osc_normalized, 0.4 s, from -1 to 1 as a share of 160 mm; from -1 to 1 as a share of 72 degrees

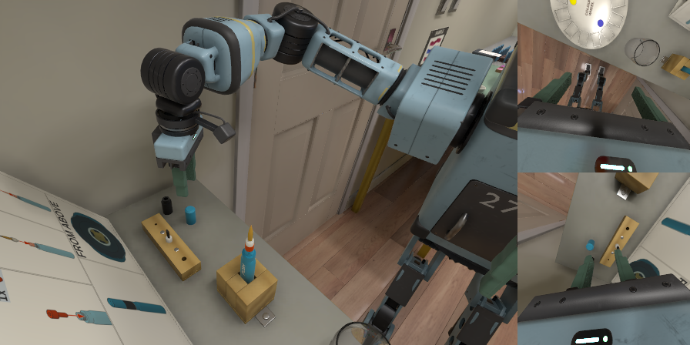R 432 -569 169, -1 1 -100, 87 49 0, 38. L 429 -52 291, 0 0 -100, 0 -100 0, 110. Base. Camera 714 -219 547, -66 -43 -62, -60 80 7

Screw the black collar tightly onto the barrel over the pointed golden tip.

[-0.071, -0.413, -0.295, 0.004, -0.002, 0.212, 0.30, 0.000, 0.000, 0.000, 0.000, 0.000, 0.000, -1.00, 0.000, 0.000, 0.000]
